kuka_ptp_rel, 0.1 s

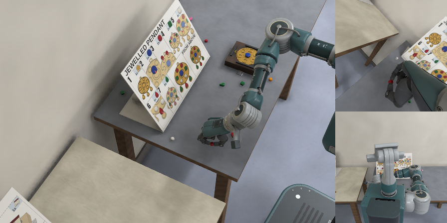R joints 85 4 -103 106 43 -77 91, 444 186 30, 0 -1 -100, 94 35 0, 2, tips 18 34 106, 19 58 108, 7 43 65, -10 41 58, -21 40 52. Torso joints 626. Base. Camera 42 974 1471, 35 -46 -81, -83 -56 -3

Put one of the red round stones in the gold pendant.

PTP_REL {A1 0.90, A2 3.82, A3 0.01, A4 2.46, A5 0.31, A6 1.29, A7 -1.64}
GRIP(0.0)
